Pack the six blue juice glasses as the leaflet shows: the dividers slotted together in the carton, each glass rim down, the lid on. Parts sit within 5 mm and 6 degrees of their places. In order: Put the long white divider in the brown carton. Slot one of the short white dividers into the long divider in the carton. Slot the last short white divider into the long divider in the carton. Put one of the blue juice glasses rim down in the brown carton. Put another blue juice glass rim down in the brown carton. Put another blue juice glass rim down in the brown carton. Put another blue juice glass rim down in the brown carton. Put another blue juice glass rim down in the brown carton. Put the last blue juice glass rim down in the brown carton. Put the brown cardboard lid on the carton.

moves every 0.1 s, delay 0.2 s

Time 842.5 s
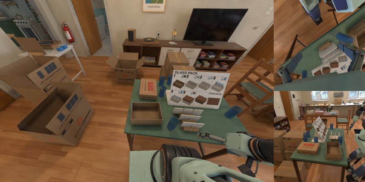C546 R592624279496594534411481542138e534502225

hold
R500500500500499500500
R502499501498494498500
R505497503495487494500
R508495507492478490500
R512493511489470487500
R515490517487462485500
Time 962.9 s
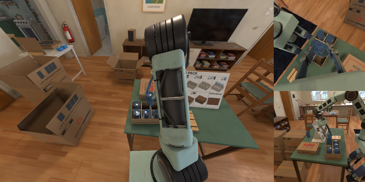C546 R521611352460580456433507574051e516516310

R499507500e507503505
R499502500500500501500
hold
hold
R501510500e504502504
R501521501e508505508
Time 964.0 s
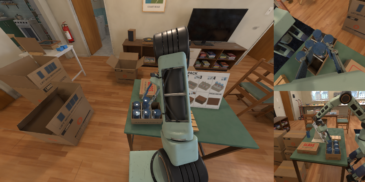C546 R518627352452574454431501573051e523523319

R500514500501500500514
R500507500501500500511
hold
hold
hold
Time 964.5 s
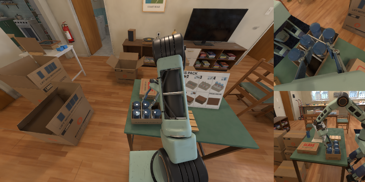C546 R518637352452575454431500573062e523528323

hold
R500488499
R500475500500500499500e496489489
R501464502501501495500
R502457505503502491500
R506456513505503488500
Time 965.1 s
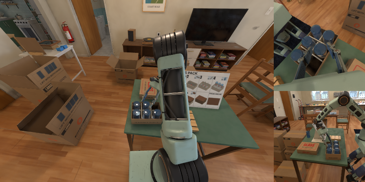C546 R518632352452575455432501573062e523525321

R510462522506504485503
R514472532506505483500
R516483538507505484500e488504502
R519493545507505484500
R520500548508505484503
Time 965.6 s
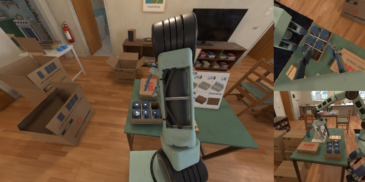C546 R523611361470589465438510578065e519515309

R523507550508505485500
R522511549508504487500
R523514550508504488500e496528526
R523515548508504489504e497530526
R526515547508505489500
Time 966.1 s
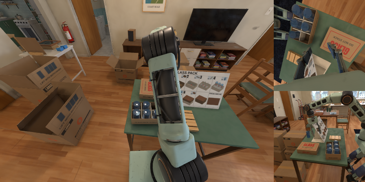C546 R535611387495598479449515585068e515524319

R530514546508505488500
R534514545509504489500
R536513541509503490504
R542511536508504490500
R547509531508504491500
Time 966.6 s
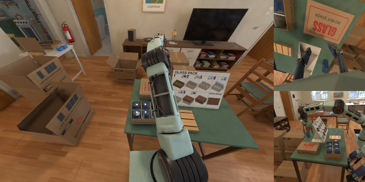C546 R551617412515599492460514591072e518542333

R551507522507502492500
R553504513506502493500
R555503508506502494500
R555503505506502495504e516503501
R552507503506502493500e508502501
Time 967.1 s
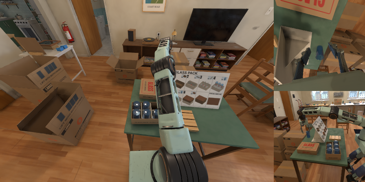C546 R576621426531595502468509594076e530555340

R544512503507503492500e500499500
R528513502507502493500e491496499
R513512500505502494500
R503507500
hold
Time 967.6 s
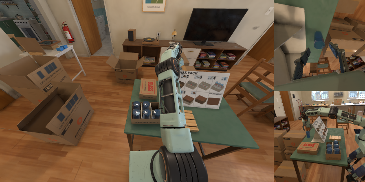C546 R601625427542590511473501596080e534556340

hold
hold
R501512500501500500496
R504524501501500500490
R507533501
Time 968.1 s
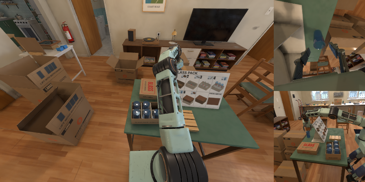C546 R602627427545589512474500596080e532556341

R508534502500500500496
R509530502
R508522503
R505511502
hold
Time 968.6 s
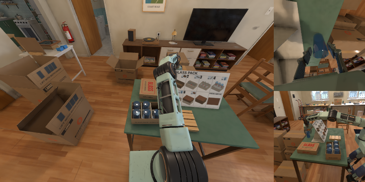C546 R605643428545588512474500597066e534563343

hold
R500500500500500500474
R500500500
hold
hold
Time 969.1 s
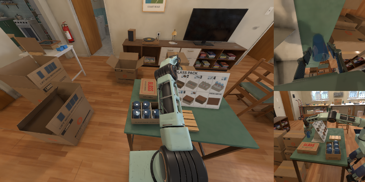C546 R607646429545588513474500597066e536566343

hold
hold
hold
hold
R500488500
R500475500501501502500
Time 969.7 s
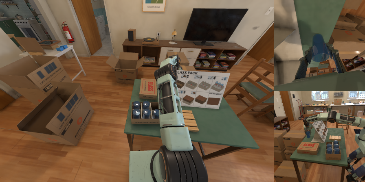C546 R607646429545588512474500597054e536566343

R500460499504502505500
R501451498505503507500
R502446496505504508500e511473489
R503446495506505509500e512475489
R505447492506505509500e515474488
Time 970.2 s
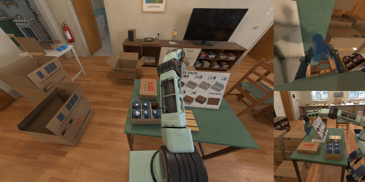C546 R607630428540590516477493597054e538556340

R507446489506505510500
R508447486506505511500
R510450483505506511500
R513453479505506510500
R516457474506506511500
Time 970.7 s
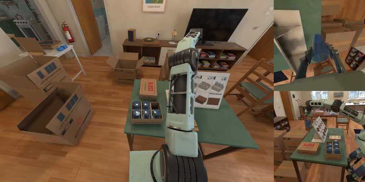C546 R610601423525594524489479597054e546541332

R519461468505506512500
R522466464505505511500
R524473461504505510500
R525478457504505510500e515483477
R526484455503505510500e514486478
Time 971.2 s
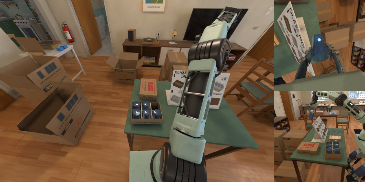C546 R619578408508594532505468595054e557529320

R525487454503505510500e515487477
R523489453503504509500
R522491451502504509500
R521493450502504509500
R520494450502504509500
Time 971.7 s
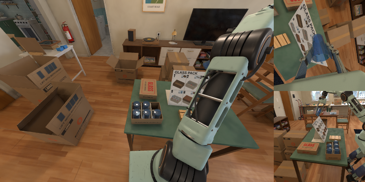C546 R631569385495592538519463591054e565521306

R519496448502503508500
R517498448502503507500
R516501447501503507500e512498483
R514502448501503508500e513501486
R513506449501503508500
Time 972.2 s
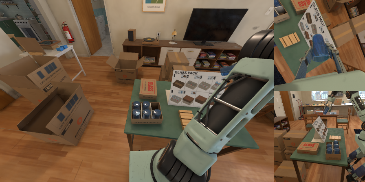C546 R642566354483588545532462587054e572516293

R513511448501503508500
R511520452501503509500
R510529456501504510500e521508482
R509536463501504511500e524511480
R507541468501504511500e525514481
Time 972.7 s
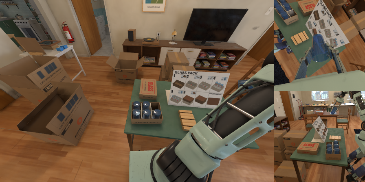C546 R649572326472583549543465583054e580518285

R506546474501504512500e526517481
R505548480501504512500e528520481
R504550483501504512500e527524484
R502551486501504511500e527528488
R502552489500504511500e527531487
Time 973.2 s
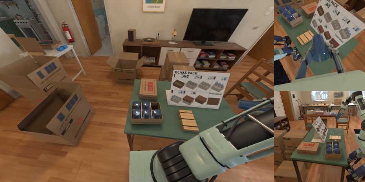C546 R652596309458573554556474579054e595526273

R502552491500503511500e527536488
R502552493501503511500
R501553495501503511500
R501553497500503511500
R500552497499503511500
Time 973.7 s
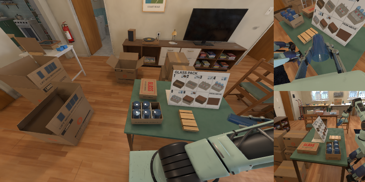C546 R653625303447561558566487574054e610546267

R500545498500503509500
R500537499500502507500
R500527500500501504500
R500518501500501501514
R500509500500501500508
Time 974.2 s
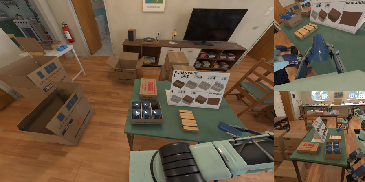C546 R653649302439551561570499571054e619573263

hold
hold
hold
hold
hold
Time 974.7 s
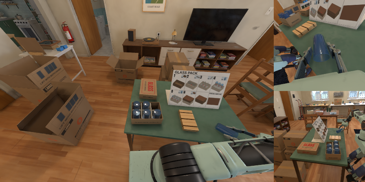C546 R653656302438549561571501571062e620577262

R499500500497500497500
R498500501494500494500
R498499503491499490500
R498499503488499487500e486456525
R497499503487500486500
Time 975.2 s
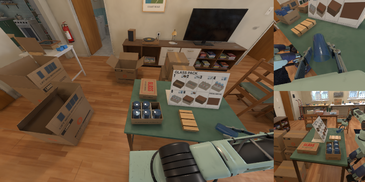C546 R652656302442557558571501571062e619572264

R497499503487500486500
R497499502486500486500
R497499503486499486500
R497499503486499486500
R497499503486500486500
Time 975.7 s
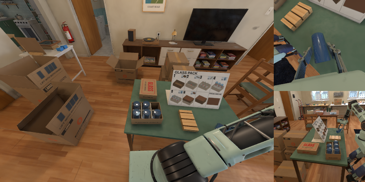C546 R651656304459582541571500571062e609549278

R496499504486500486500
R496499504487500487500
R496500504487500486500e468483528
R497500504486500486500
R496500504486499486500
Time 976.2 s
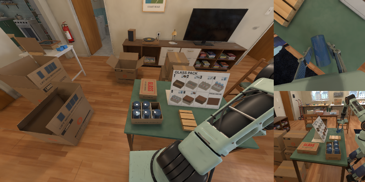C546 R649655306483597517571500571062e594533291

R496500503486499487500
R496500503486500487500
R496500505487500486500
R495500504487500486500
R495501504486500486500
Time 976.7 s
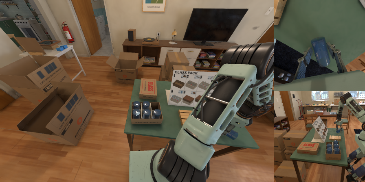C546 R647655307509599491570500571062e576528307

R496501504486500486500
R496501504486500486500
R496501504487500486500e455536539
R496501504487500486500
R496501504486500486500
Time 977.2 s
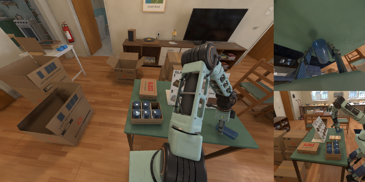C546 R645655309533588467570500571062e555536326

R496501504486500486500
R496501503486500486500
R496501503487500486500
R497502504487500486500
R497502503488500487500
